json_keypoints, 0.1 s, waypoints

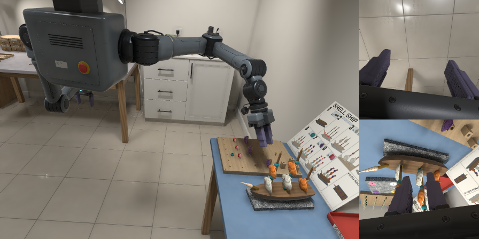R -15 -756 946, -35 -39 -85, 74 -67 0, 27. L 415 369 710, 0 0 -100, 0 100 0, 94. Base. Camera -758 -571 1430, 84 18 -51, 25 -97 6
{"right": {"points": [27.0, -709.9, 1048.6, -32.2, -740.5, 946.2, 2.6, -771.7, 946.0]}, "left": {"points": [415.0, 369.1, 830.0, 415.0, 426.2, 710.1, 415.0, 312.2, 710.0]}, "base": [0.0, 0.0, 0.000]}

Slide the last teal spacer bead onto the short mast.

{"right": {"points": [55.0, -628.6, 1000.6, 6.4, -683.6, 902.9, 49.6, -701.5, 902.6]}, "left": {"points": [415.0, 369.4, 831.0, 415.0, 426.4, 711.0, 414.9, 312.4, 711.0]}, "base": [-0.1, 0.5, 0.000]}
